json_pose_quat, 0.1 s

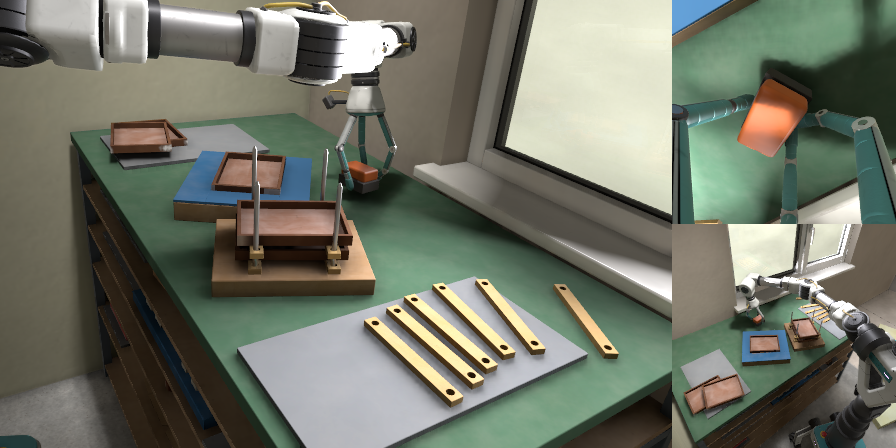R 383 -757 835, -21 -7 -98, 51 -86 -5, 35, tips 0 -43 199, 5 13 194, -5 14 194. Base. Camera -730 -481 1290, 88 -17 -44, -15 -98 8
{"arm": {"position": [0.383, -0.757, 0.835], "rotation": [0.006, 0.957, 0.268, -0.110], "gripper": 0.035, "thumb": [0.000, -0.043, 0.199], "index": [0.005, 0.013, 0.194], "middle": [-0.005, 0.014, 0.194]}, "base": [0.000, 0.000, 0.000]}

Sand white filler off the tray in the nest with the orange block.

{"arm": {"position": [0.383, -0.758, 0.809], "rotation": [0.010, 0.957, 0.267, -0.109], "gripper": 0.020, "thumb": [0.000, -0.006, 0.189], "index": [0.002, -0.007, 0.189], "middle": [-0.004, -0.013, 0.188]}}
